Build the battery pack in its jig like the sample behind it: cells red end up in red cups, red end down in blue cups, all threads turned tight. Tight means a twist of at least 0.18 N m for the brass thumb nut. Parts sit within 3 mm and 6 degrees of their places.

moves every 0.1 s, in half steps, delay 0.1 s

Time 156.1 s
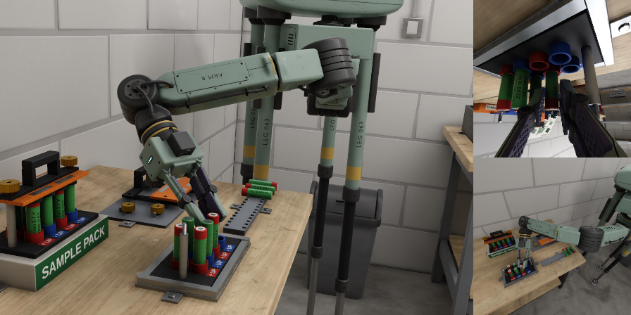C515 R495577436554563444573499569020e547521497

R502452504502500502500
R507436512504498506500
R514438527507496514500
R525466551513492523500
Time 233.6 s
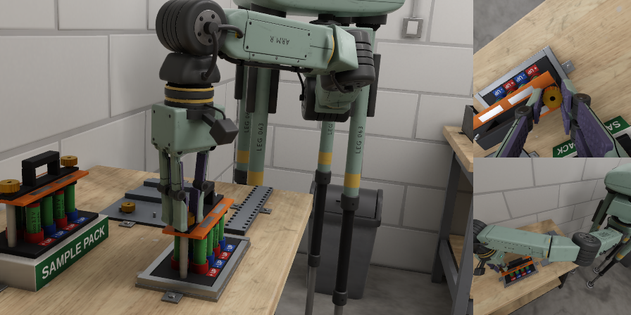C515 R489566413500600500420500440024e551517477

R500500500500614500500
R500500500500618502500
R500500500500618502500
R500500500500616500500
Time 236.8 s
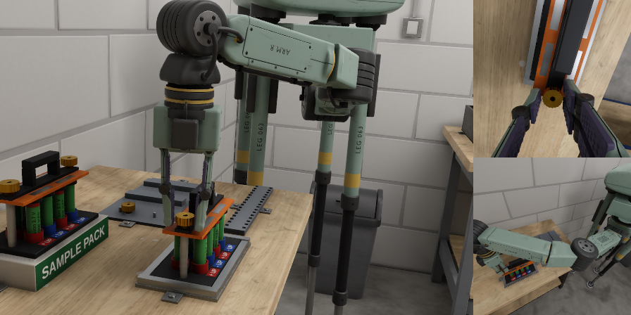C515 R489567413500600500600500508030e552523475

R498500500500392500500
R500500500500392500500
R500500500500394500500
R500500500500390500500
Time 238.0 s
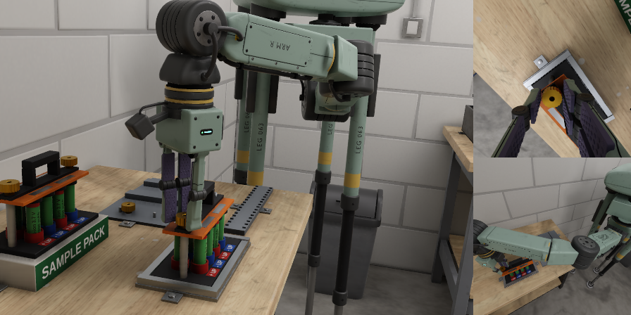C515 R489567413500600500438500578030e551520476

R500500500500502500470
hold
hold
hold
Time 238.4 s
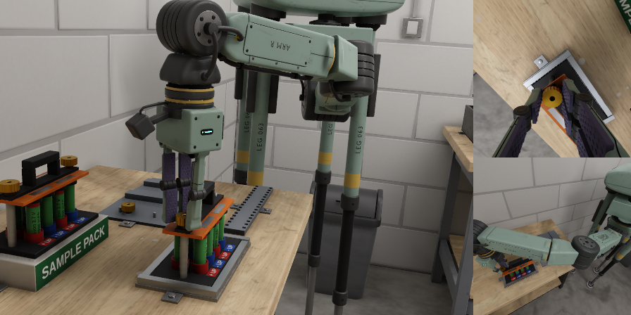C515 R489567413500600500438500579025e551520476

hold
hold
R500500500500502500500
R500500500500534500500
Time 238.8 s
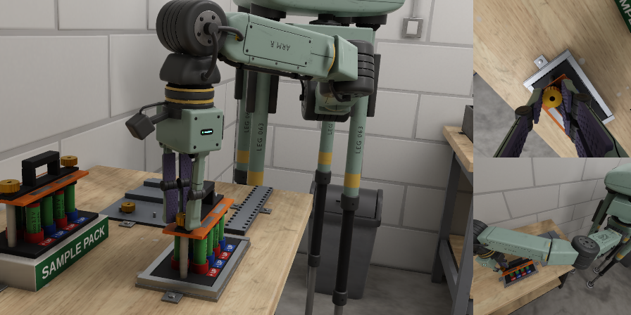C515 R489567413500600500438500579024e551520476

R500500500500574500500
R500500500500594500500
R500500500500600500500
R500500500500600500500
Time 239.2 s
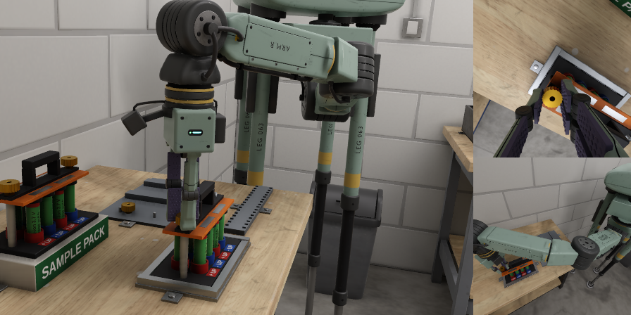C515 R489567413500600500479500598024e551521476

R500500500500602500500
R500500500500600500500
R500502500500602500500
R500502500500602500500
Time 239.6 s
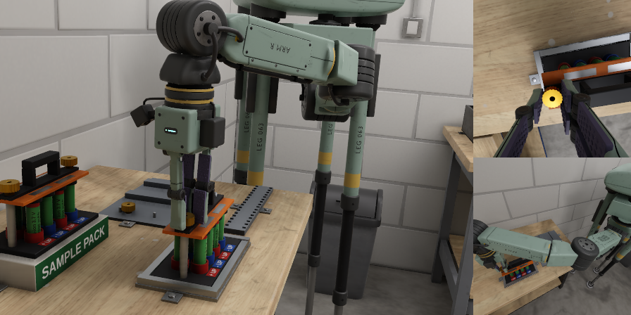C515 R489567413500600500552500586024e552522475

R500502500500602500500
R500502500500600500500
R500502500500598500500
R500502500500580500500
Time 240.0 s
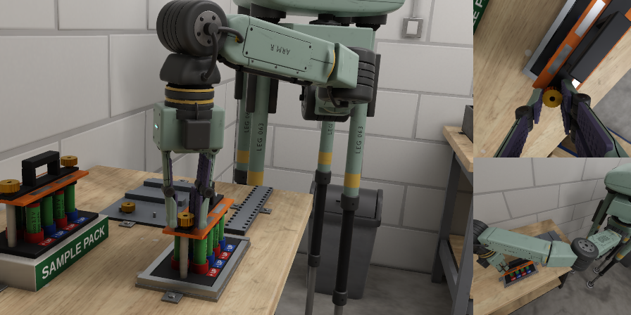C515 R489567413500600500597500526024e552523475

R500502500500556500500
R500502500500544500500
R500500500500540500500
R500500500500538500500
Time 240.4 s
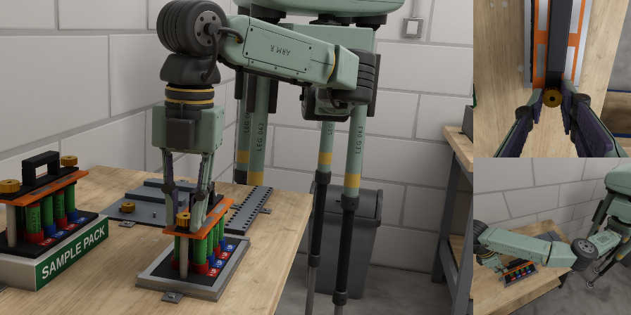C515 R489567413500600500598500478024e552523475

R500500500500540500500
R500500500500542500500
R500500500500538500500
R500500500500526500500
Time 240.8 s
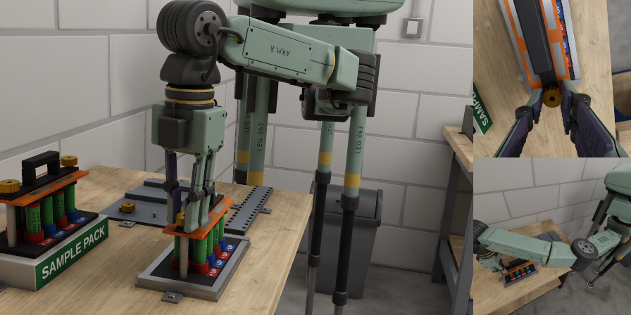C515 R489567413500600500587500450024e552524475

hold
hold
R500500500500500500510
R500500500500500500506
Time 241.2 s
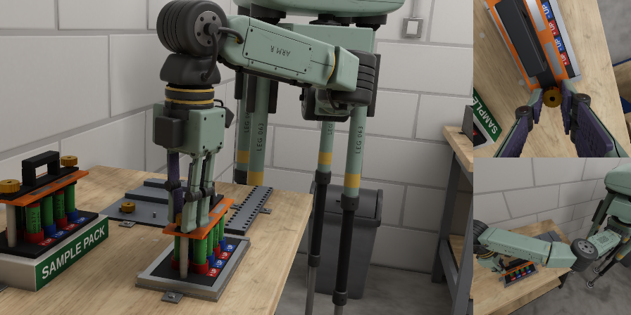C515 R489567413500600500580500440024e552524475

hold
hold
R500500500500496500500
R500500500500464500500
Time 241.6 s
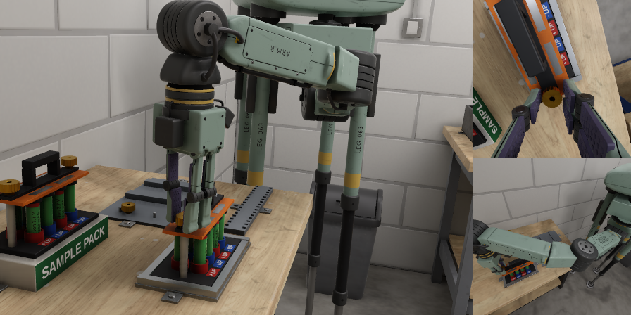C515 R489567413500600500580500440030e552524475

R500500500500420500500
R500500500500396500500
R500500500500392500500
R500500500500392500500
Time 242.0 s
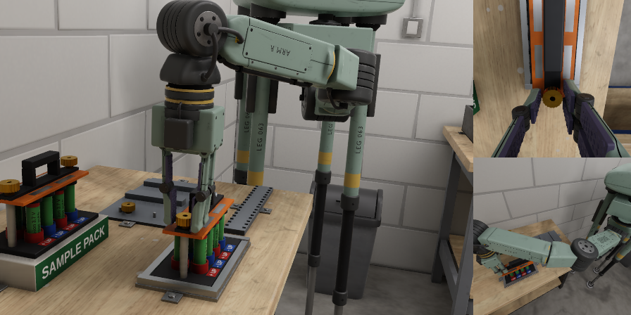C515 R489567413500600500599500486030e552523475

R500500500500390500500
R500500500500392500500
R500500500500392500500
R500500500500390500500
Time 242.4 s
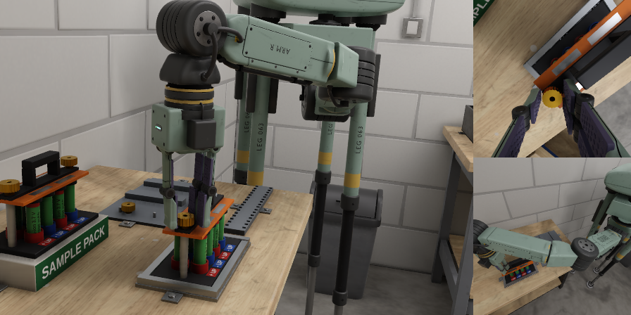C515 R489567413500600500578500562030e552522475

R500500500500390500500
R500500500500392500500
R500500500500392500500
R502500500500390500500
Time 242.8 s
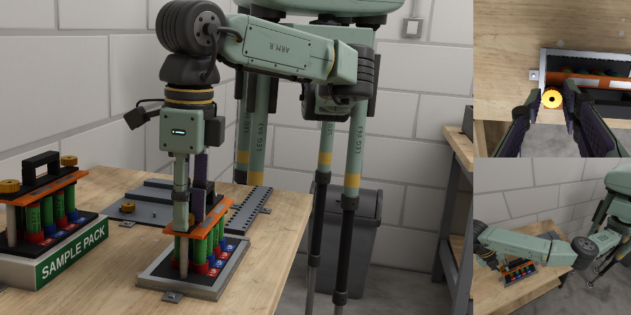C515 R489567413500600500508500600030e551521475

R502500500500394500500
R500500500500428500500
R500500500500472500500
hold
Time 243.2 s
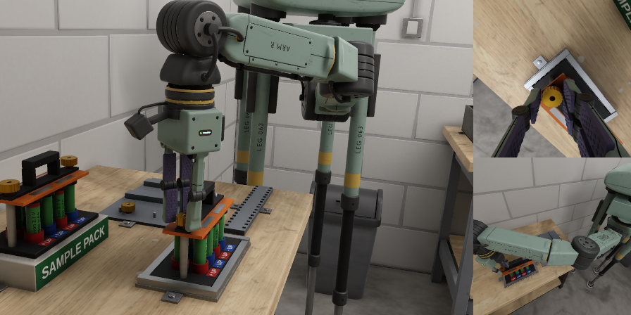C515 R489567413500600500441500581030e551520476

hold
R500500500500500500470
hold
hold
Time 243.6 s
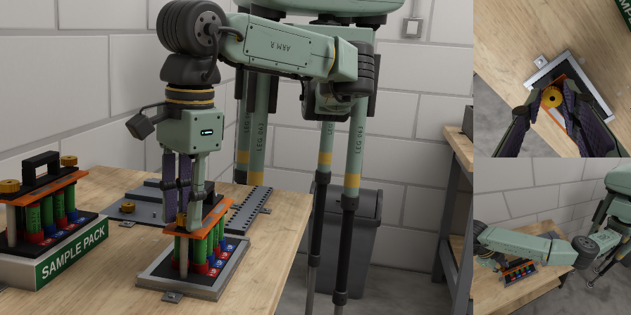C515 R489567413500600500439500579028e551520476

hold
hold
hold
hold
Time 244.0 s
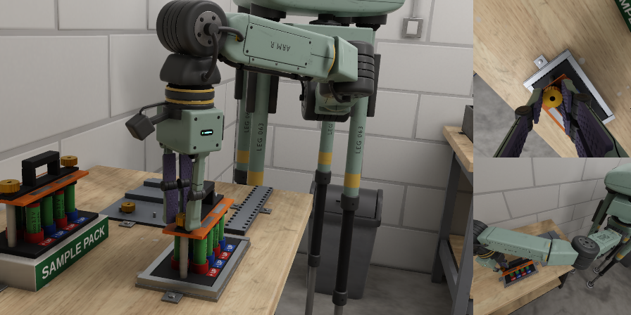C515 R489567413500600500439500579024e551520476

R500500500500514500500
R500500500500534500500
R500500500500542500500
R500500500500544500500
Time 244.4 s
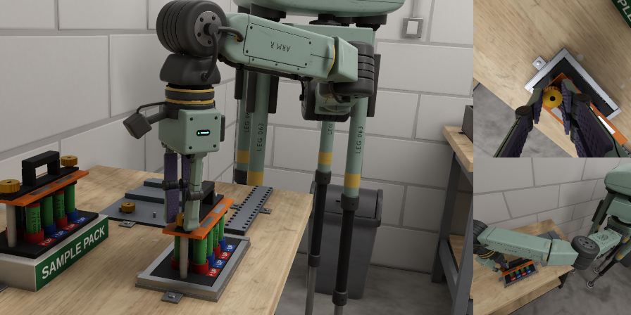C515 R489567413500600500452500588024e551521476

R500500500500544500500
R500500500500546500500
R500500500500536500500
R500500500500524500500
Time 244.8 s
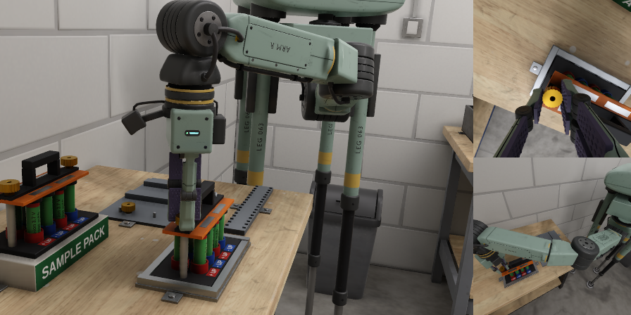C515 R489567413500600500483500598024e551521476

R500500500500490500500
hold
hold
hold
